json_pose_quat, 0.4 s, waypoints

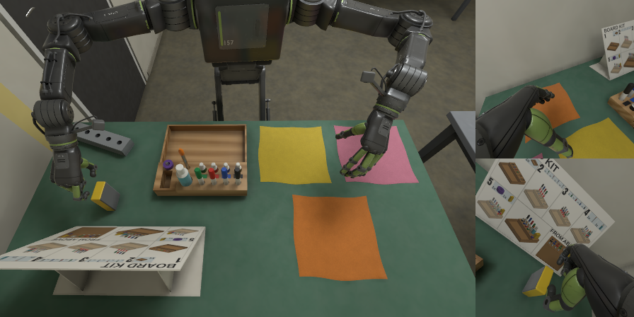R 556 -465 139, 1 0 -100, 100 -1 1, 28, tips 16 17 106, 16 77 108, 6 44 75, -9 40 66, -22 39 60. L 522 256 203, -5 -46 -89, -99 11 0, 96, tips 15 12 123, 21 -106 124, 4 -106 125, -13 -107 122, -28 -104 102. Base. Camera 858 -33 760, -51 0 -86, 4 100 -2
{"right": {"position": [0.556, -0.465, 0.139], "rotation": [0.003, 0.712, 0.703, 0.005], "gripper": 0.028, "thumb": [0.016, 0.017, 0.106], "index": [0.016, 0.077, 0.108], "middle": [0.006, 0.044, 0.075], "ring": [-0.009, 0.040, 0.066], "little": [-0.022, 0.039, 0.060]}, "left": {"position": [0.522, 0.256, 0.203], "rotation": [0.176, 0.646, -0.725, 0.159], "gripper": 0.096, "thumb": [0.015, 0.012, 0.123], "index": [0.021, -0.106, 0.124], "middle": [0.004, -0.106, 0.125], "ring": [-0.013, -0.107, 0.122], "little": [-0.028, -0.104, 0.102]}, "base": [0.000, 0.000, 0.000]}

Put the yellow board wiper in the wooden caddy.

{"right": {"position": [0.555, -0.464, 0.139], "gripper": 0.085, "thumb": [0.014, -0.010, 0.124], "index": [0.021, 0.104, 0.124], "middle": [0.004, 0.094, 0.125], "little": [-0.021, 0.039, 0.060]}, "left": {"position": [0.522, 0.257, 0.203]}}
